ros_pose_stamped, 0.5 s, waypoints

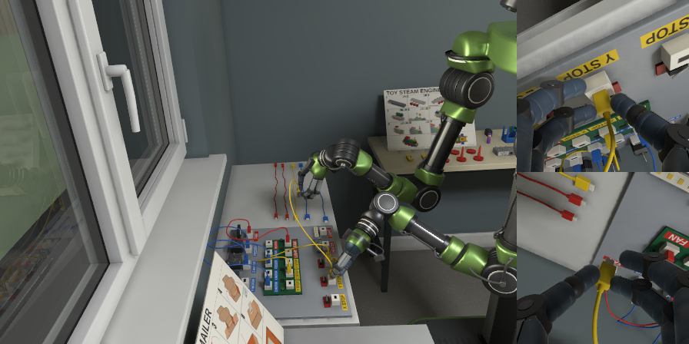R 607 -182 163, 50 -11 -86, -37 87 -32, 11, tips 0 -11 145, 12 23 146, -12 12 144. L 525 115 49, 51 4 -86, 41 87 29, 16, tips 0 15 145, 12 -23 147, -12 -12 144. Base. Camera 656 1123 877, 7 -90 -44, -100 -3 -8
right_pose: {position: {x: 0.6070, y: -0.1818, z: 0.1626}, orientation: {x: -0.227, y: 0.937, z: -0.115, w: 0.239}}
right_gripper: {position: 0.0115}
right_thumb: {thumb_x: 0.0000, thumb_y: -0.0111, thumb_z: 0.1452}
right_index: {index_x: 0.0115, index_y: 0.0228, index_z: 0.1464}
right_middle: {middle_x: -0.0115, middle_y: 0.0122, middle_z: 0.1438}
left_pose: {position: {x: 0.5254, y: 0.1148, z: 0.0493}, orientation: {x: 0.244, y: 0.933, z: 0.087, w: 0.250}}
left_gripper: {position: 0.0156}
left_thumb: {thumb_x: 0.0000, thumb_y: 0.0152, thumb_z: 0.1453}
left_index: {index_x: 0.0115, index_y: -0.0228, index_z: 0.1469}
left_middle: {middle_x: -0.0115, middle_y: -0.0121, middle_z: 0.1436}
base: {forward: 0.0000, left: 0.0000, turn_left: 0.000}

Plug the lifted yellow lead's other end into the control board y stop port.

right_pose: {position: {x: 0.6168, y: -0.1300, z: 0.1614}, orientation: {x: -0.230, y: 0.937, z: -0.105, w: 0.239}}
right_gripper: {position: 0.0002}
right_thumb: {thumb_x: 0.0000, thumb_y: 0.0062, thumb_z: 0.1372}
right_index: {index_x: 0.0115, index_y: 0.0229, index_z: 0.1463}
right_middle: {middle_x: -0.0115, middle_y: -0.0114, middle_z: 0.1307}
left_pose: {position: {x: 0.4891, y: 0.1263, z: 0.1530}, orientation: {x: 0.239, y: 0.937, z: 0.094, w: 0.238}}
left_gripper: {position: 0.0172}
left_thumb: {thumb_x: 0.0000, thumb_y: 0.0181, thumb_z: 0.1455}
left_index: {index_x: 0.0115, index_y: -0.0179, index_z: 0.1469}
left_middle: {middle_x: -0.0115, middle_y: -0.0155, middle_z: 0.1458}
base: {forward: 0.0001, left: -0.0002, turn_left: 0.000}
